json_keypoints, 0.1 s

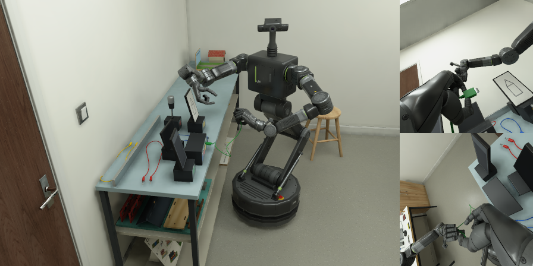R 566 22 339, -55 78 -28, 64 18 -75, 17, tips 15 24 124, 15 69 125, 7 44 74, -10 40 66, -22 39 59. L 481 97 218, 29 -90 -33, -14 30 -94, 6, tips 18 -32 107, 18 -59 108, 6 -45 63, -10 -43 56, -22 -42 51. Base. Camera 1813 1263 1078, -59 -65 -47, -72 69 -5
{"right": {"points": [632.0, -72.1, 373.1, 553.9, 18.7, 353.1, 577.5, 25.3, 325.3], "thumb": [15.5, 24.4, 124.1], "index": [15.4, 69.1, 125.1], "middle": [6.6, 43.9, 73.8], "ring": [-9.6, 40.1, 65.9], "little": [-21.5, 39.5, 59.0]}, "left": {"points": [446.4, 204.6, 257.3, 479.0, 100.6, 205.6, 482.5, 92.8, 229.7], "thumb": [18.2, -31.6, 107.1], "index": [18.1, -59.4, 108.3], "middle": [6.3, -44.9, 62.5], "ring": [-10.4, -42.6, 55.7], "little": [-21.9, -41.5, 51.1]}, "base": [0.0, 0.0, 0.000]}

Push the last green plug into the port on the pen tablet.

{"right": {"points": [635.6, -69.4, 371.0, 557.5, 21.3, 350.9, 580.8, 27.8, 323.3], "thumb": [15.7, 24.5, 124.1], "index": [15.3, 68.9, 125.1], "middle": [6.6, 43.9, 74.0], "ring": [-9.6, 40.3, 65.3], "little": [-21.4, 39.5, 59.1]}, "left": {"points": [449.9, 206.9, 255.3, 482.7, 102.0, 206.2, 485.5, 96.0, 225.0], "thumb": [21.2, -56.2, 90.9], "index": [24.5, -33.1, 90.0], "middle": [6.3, -44.8, 62.5], "ring": [-10.1, -42.5, 55.7], "little": [-21.3, -41.0, 51.9]}, "base": [29.3, 23.9, -0.018]}
